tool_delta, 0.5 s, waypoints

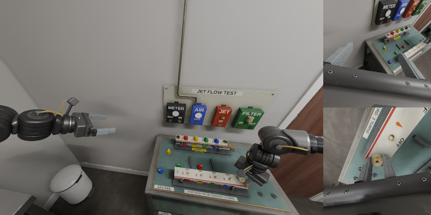R 403 598 253, 1 100 0, -58 0 81, 24. L -245 326 367, 65 49 58, 67 -1 -74, 110. Base. Camera 713, 0 55 84, 100 0 0

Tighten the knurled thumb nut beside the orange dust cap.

R500500500500500559494 L500500500 B500500500
